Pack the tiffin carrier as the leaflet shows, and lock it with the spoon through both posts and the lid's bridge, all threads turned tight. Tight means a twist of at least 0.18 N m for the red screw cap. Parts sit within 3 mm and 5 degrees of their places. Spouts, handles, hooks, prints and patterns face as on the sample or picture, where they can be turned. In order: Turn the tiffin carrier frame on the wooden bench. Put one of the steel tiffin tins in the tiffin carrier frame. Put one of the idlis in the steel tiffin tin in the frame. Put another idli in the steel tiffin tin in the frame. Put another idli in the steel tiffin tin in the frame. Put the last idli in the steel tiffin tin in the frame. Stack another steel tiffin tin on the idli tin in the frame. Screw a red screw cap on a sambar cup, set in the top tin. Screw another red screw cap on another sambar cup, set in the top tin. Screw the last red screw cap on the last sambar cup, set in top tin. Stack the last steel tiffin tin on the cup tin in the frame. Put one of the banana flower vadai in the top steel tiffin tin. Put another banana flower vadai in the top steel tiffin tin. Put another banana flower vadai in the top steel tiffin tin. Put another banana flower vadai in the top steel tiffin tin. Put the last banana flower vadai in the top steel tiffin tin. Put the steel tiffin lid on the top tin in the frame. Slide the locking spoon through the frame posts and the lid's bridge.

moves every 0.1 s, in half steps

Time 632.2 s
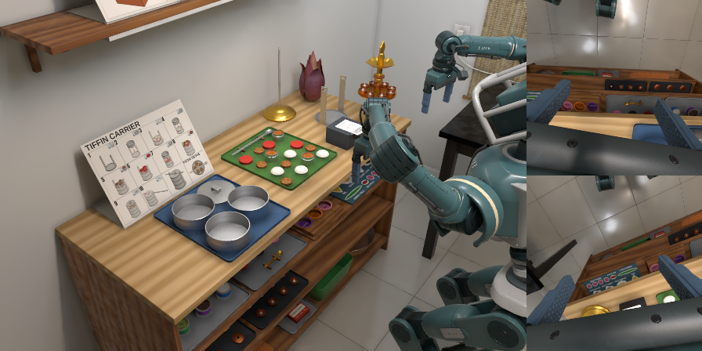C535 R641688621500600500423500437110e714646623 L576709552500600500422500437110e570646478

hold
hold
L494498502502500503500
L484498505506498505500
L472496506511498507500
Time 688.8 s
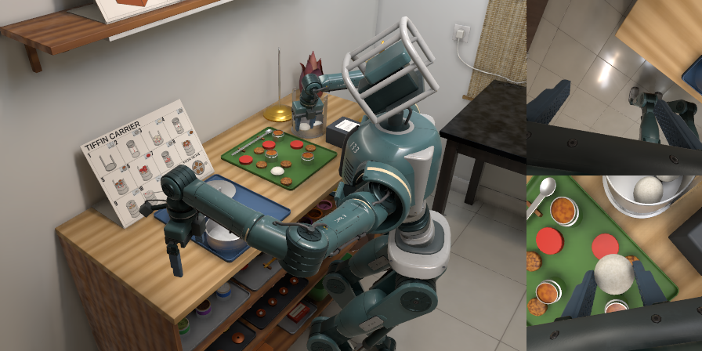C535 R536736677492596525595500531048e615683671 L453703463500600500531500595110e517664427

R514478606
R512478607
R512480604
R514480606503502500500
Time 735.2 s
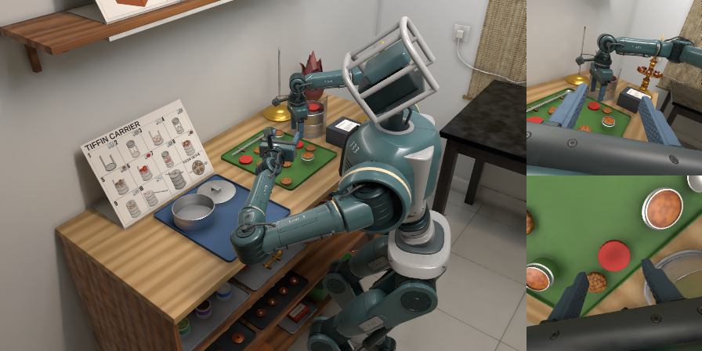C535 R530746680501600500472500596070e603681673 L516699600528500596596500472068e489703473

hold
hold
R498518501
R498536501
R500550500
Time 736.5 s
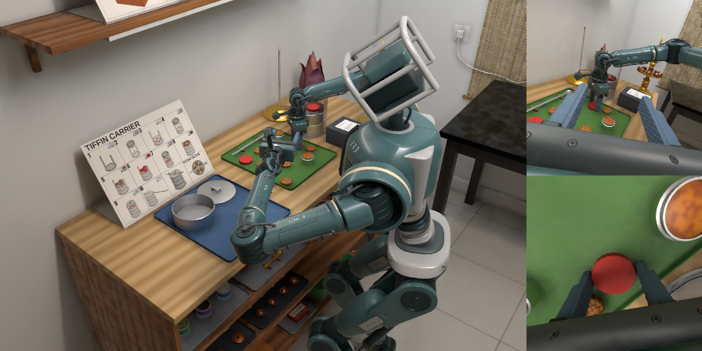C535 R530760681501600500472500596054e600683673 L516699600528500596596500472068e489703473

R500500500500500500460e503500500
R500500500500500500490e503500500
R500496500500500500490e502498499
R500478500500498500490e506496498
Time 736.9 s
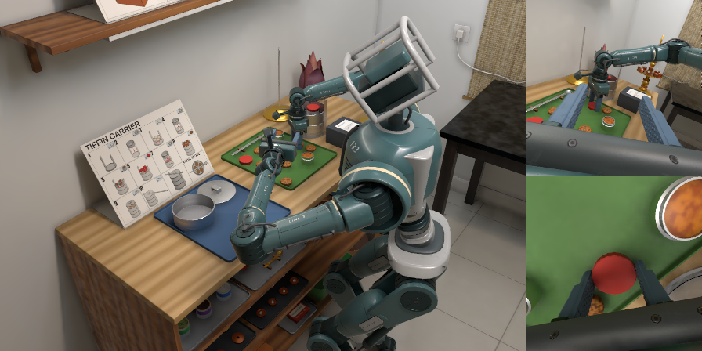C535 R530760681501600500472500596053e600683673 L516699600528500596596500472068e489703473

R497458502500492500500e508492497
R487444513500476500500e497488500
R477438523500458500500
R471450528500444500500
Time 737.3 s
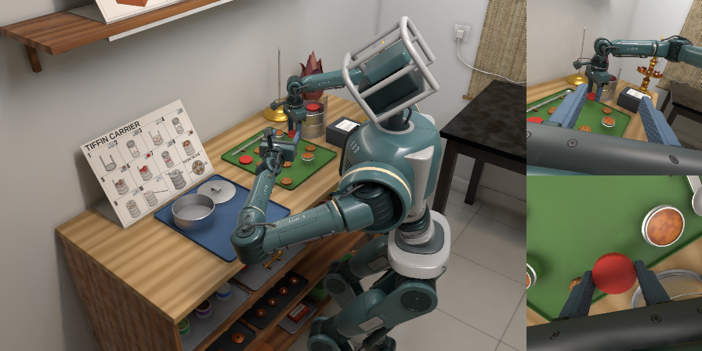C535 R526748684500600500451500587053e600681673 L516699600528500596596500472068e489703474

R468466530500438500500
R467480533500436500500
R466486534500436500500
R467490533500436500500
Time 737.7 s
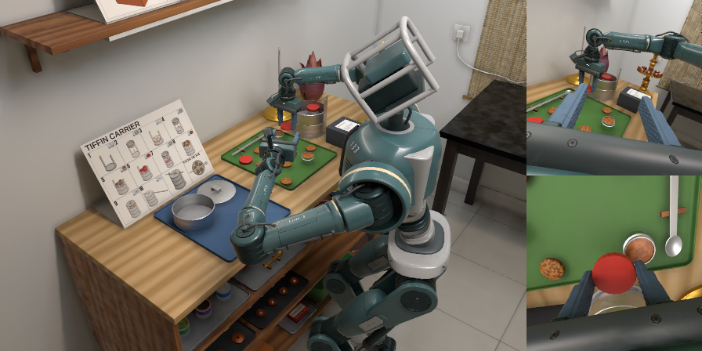C535 R520744690501600500421500561053e592679673 L516699600528500596596500472068e489703473

R467492533500436500500
R467494533500436500500
R469494532500440500500e455490491
R477494526501450502500e465490494
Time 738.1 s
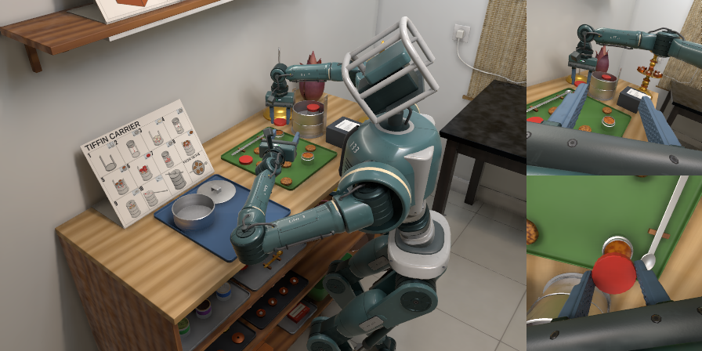C535 R513742698501600500401501514053e582678671 L516699600528500596596500472068e489703473

R483494518501464502500e476496496
R492500509500482500500e488502497
hold
hold
hold
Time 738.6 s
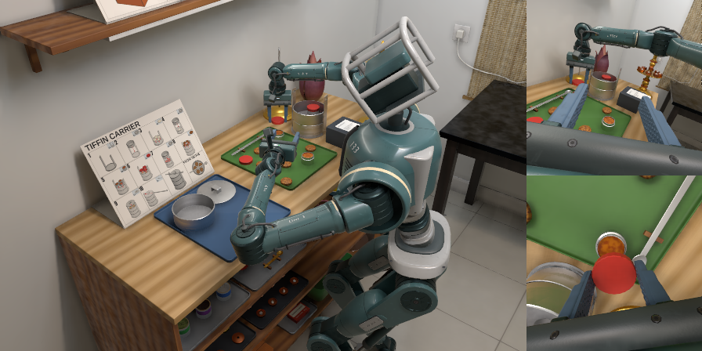C535 R511742699501600500400501503053e579678671 L516699600528500596596500472068e489703473

hold
R500516490
R500532480
R501542479
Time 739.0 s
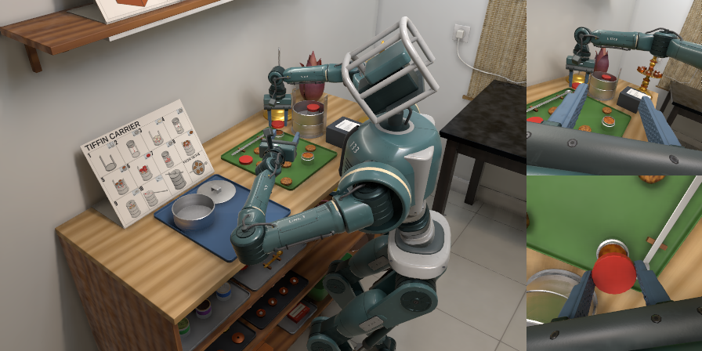C535 R511746697501600500400501503053e580679671 L516699600528500596596500472068e489703473

R499540483
R500534490
R499522496
R500516500
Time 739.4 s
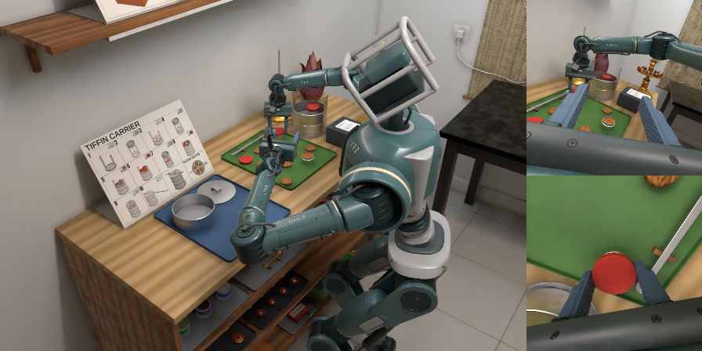C535 R511752695501600500400501503053e580681671 L516699600528500596596500472068e489703473

R500512500501504502500
R500506500500522500500
R500506500500546500500
R500506500500572500500
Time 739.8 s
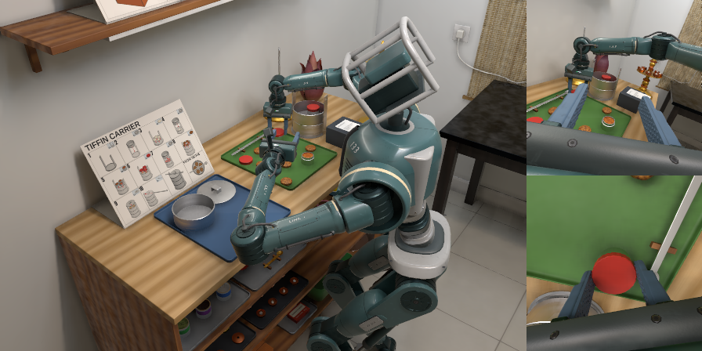C535 R511753695500600501402500519053e580682671 L516699600528500596596500472068e489703473

R502506499500594500500
R502506499499602498500
R502506499499602498500e496496498
R502506499500602500500
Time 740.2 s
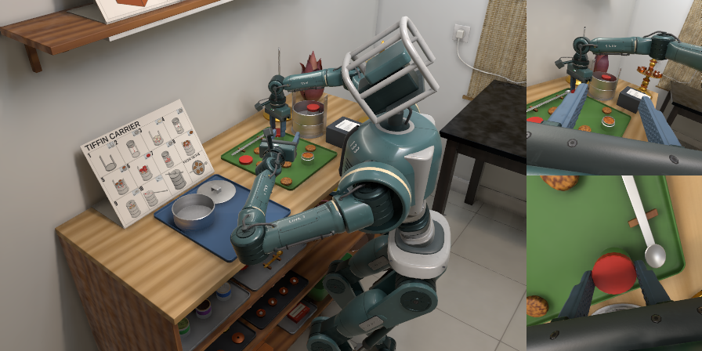C535 R511753695501600501445500584053e579681671 L516699600528500596596500472068e489703473

R502506499500602500500
R500506500498606501500
R500506500500604500500
R500506500500602500500
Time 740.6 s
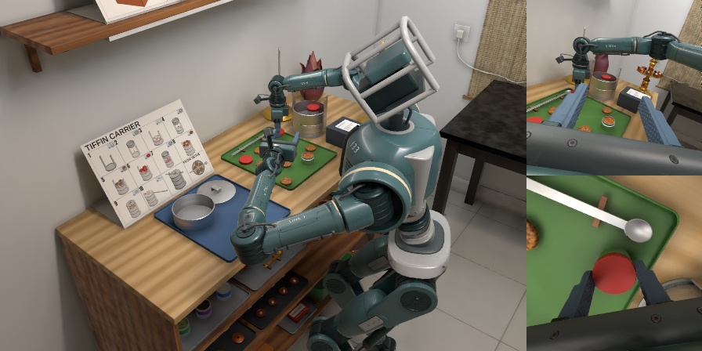C535 R511753695501600501517499599053e579681671 L516699600528500596596500472068e489703473

R502506499500604500500e499492498
R502506499500606500500
R500506500500604500500
R500506500500604500500
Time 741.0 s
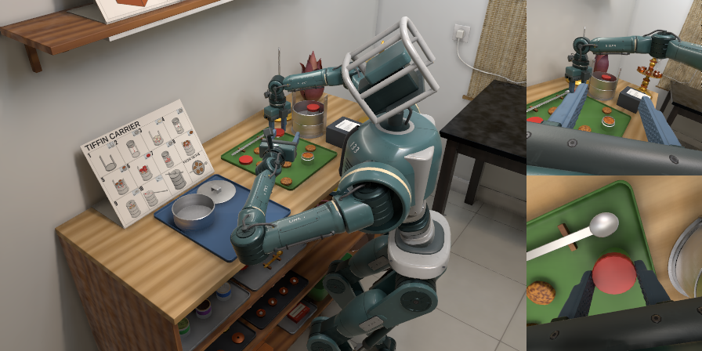C535 R511753695501600500574499567053e579680671 L516699600528500596596500472068e489703473

R500506500500604500500
R500506500500604500500
R500506500500604500500
R500506500500606500500
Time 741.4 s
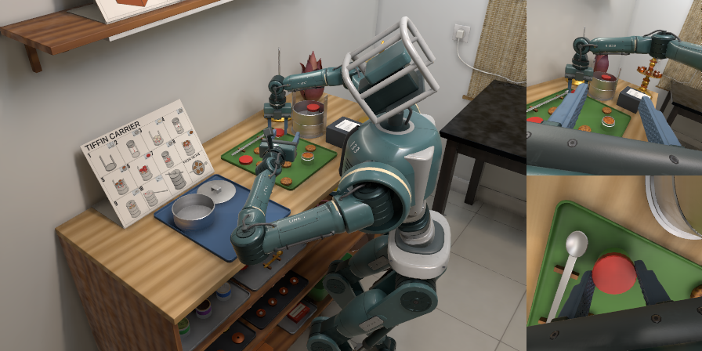C535 R511753695501600500599499488053e579680671 L516699600528500596596500472068e489703473

R500506500500604500500e499492498
R500506500500604500500
R500506500500602500500
R500506500500584500500
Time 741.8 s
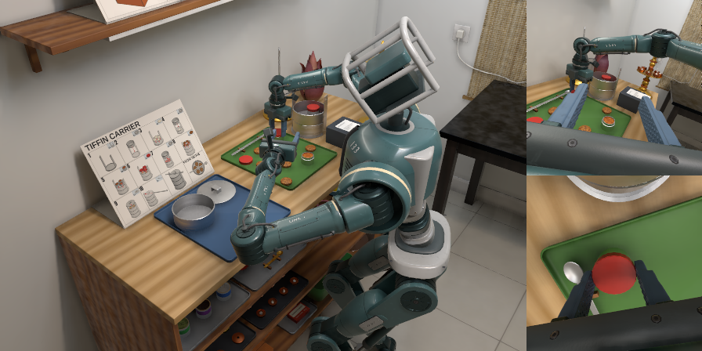C535 R511754695500600500566500425053e579679671 L516699600528500596596500472068e489703473

R500506500500564500500
R500506500502536499500
hold
hold
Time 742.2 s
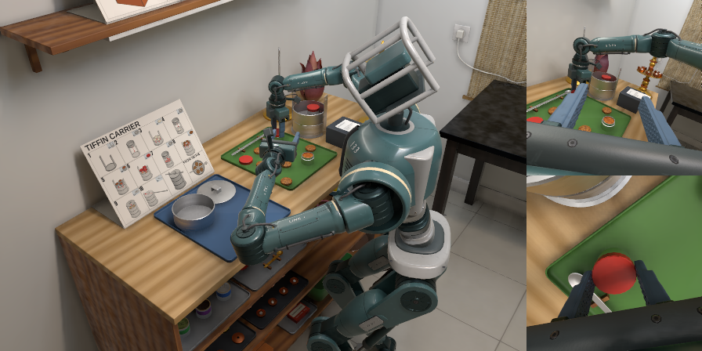C535 R511754695500600501548500412053e579679670 L516699600528500596596500472068e489703473

hold
R502486496500494500500
R504464489500484500500
R507444477500464500500
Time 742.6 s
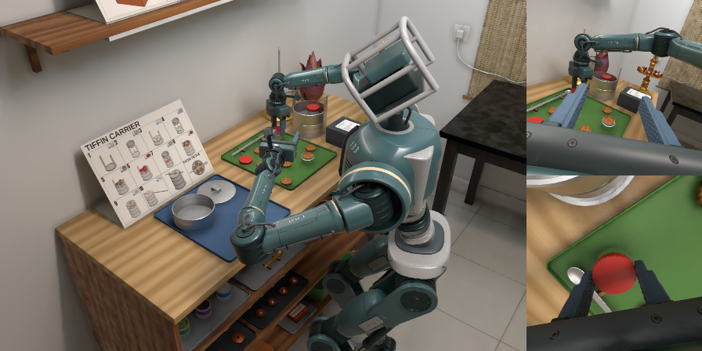C535 R511749693500600501555500417053e580678671 L516699600528500596596500472068e489703473

R512438463500444500500
R513442455499434498500
R513448455499432498500
R513454455500432500500e524484502
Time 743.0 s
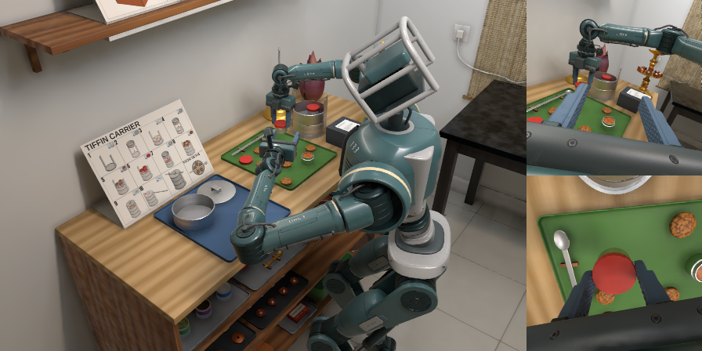C535 R514737684501600501588500452053e587675672 L516699600528500596596500472068e489703473

R513456455500432500500
R513456452499432498500
R512458453499432498500
R513458455499430498500
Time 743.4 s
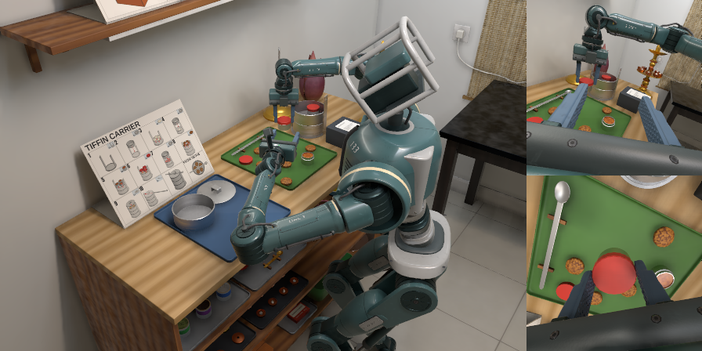C535 R517728674501600501600499502053e591673672 L516699600528500596596500472068e489703474

R514458453498430501500
R514458453498432501500
R513458455500432500500
R512458453499432498500e503484498
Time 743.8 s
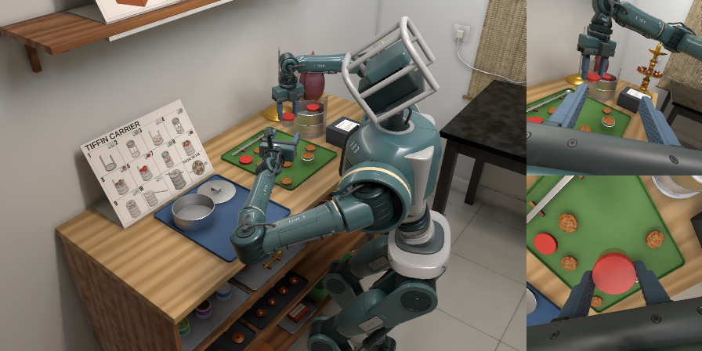C535 R520719664500600500586500551053e593672672 L516699600528500596596500472068e489703474

R512458453499430498500
R513458455500432500500
R513458455500432500500 L502500503
R513458455500432500500 L508500524
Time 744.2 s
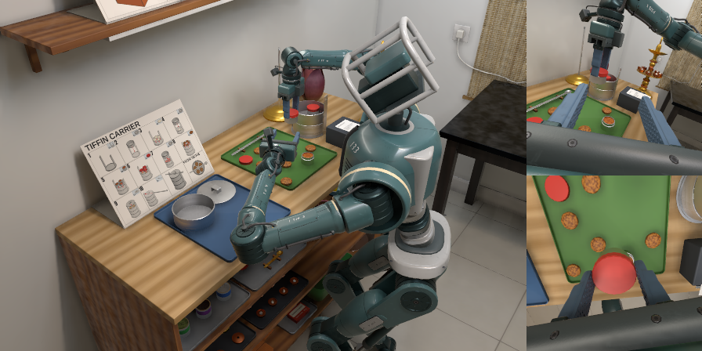C535 R522711655500600500556500583053e594669672 L516699600528500596596500472068e488702474

R513458455499430498500 L515500549
R513458455499430498500 L524500580
R513458455500432500500e494478495 L530500598
R513460455500434500500 L533500601
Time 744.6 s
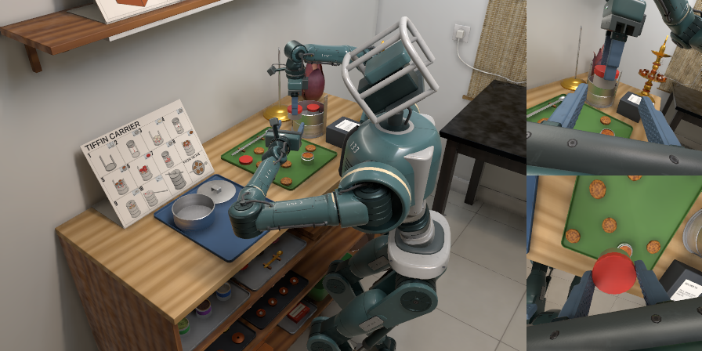C535 R525701644500600500501500600053e592666671 L521699619529500596596500471068e486697491

R514462456500436500500 L529500594
R509468465497448500500 L525500582
R506476475497464500500 L524500570
R503488488500482500500 L521500560
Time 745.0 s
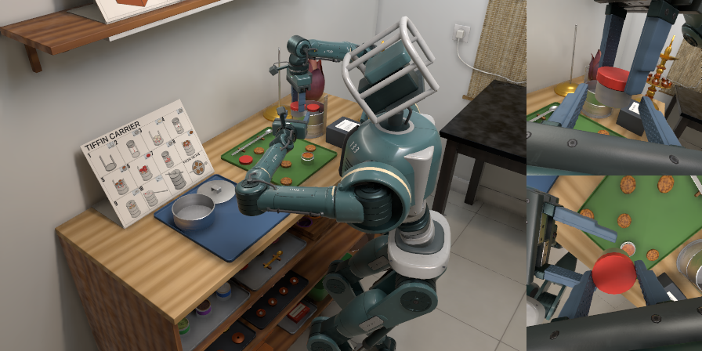C535 R527695637500600499467501594053e590663670 L527699635529500596596500471068e490694509

L515502549
R500500500500500500500 L508500527
L503500508
hold
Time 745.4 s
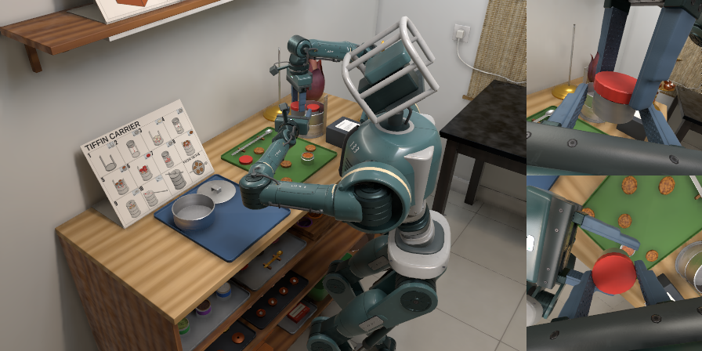C535 R527694637500600500466500594053e590663670 L528699640528500596596500472068e492694516

hold
L500500500500500500490
hold
hold
hold
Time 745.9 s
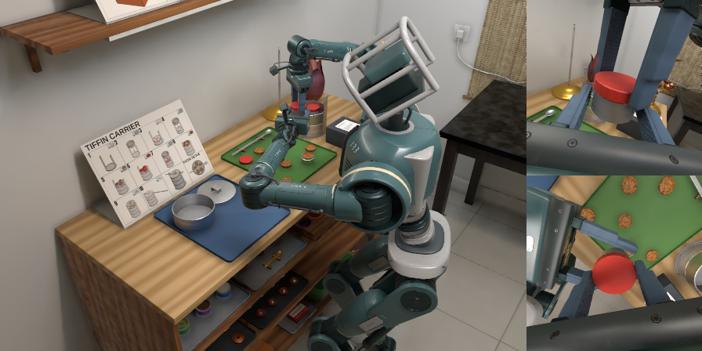C535 R527695637500600500467500594053e590663670 L528699640528500596596500472058e492694516

L500500500500500500460
L500500500500500500460
L500500500500500500460
L500500500500500500490
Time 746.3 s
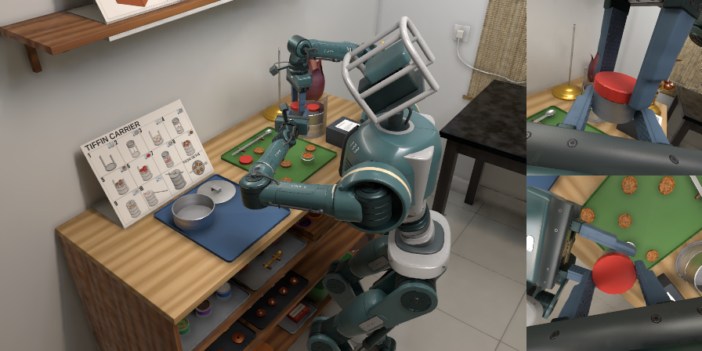C535 R527695637500600500467500594053e590663670 L528699640528500596596500472049e492694516

R500500500500504500500 L500500500500500500490
R500500500500522500500 L500500500500500500490
R500500500500546500500
R500500500500572500500
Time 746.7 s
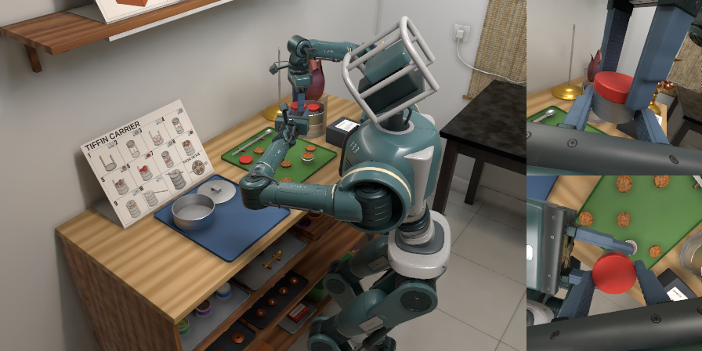C535 R527695637501600500477500597053e590663670 L528699640528500596596500472049e492694516

R500500500500592500500e505488496
R500500500500600500500
R500498500500602500500
R500498500500602500500
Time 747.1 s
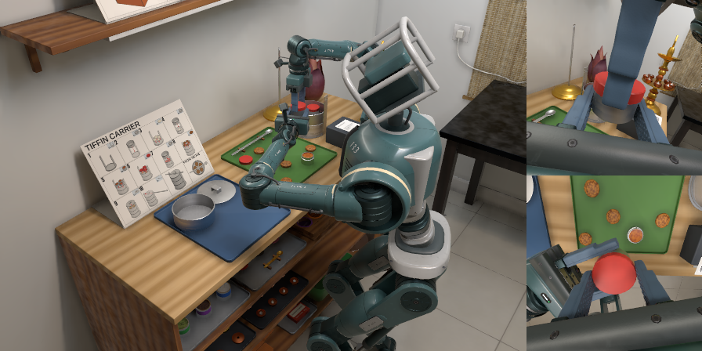C535 R527695637500600499551500586053e591661669 L528699640528500596596500472049e492694516

R500500500500602500500
R500500500500600500500
R500500500500602500500e505488496
R500500500502602499500
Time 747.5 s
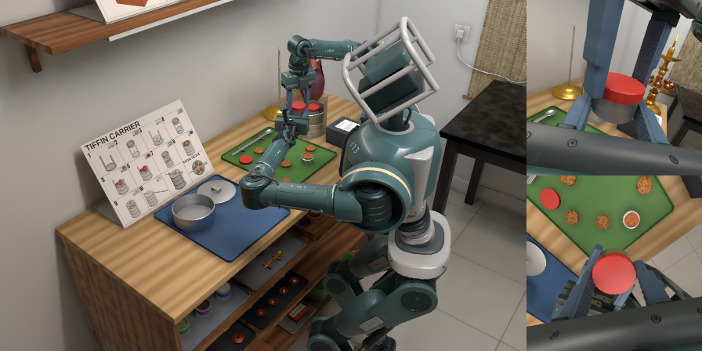C535 R527695637500600499596500529053e592660669 L528699640528500596596500472049e492694516

R500498500502604499500 L502500499
R500500500502604499500 L500502500500500500500
R500500500500600500500
R500500500500584500500e505490496
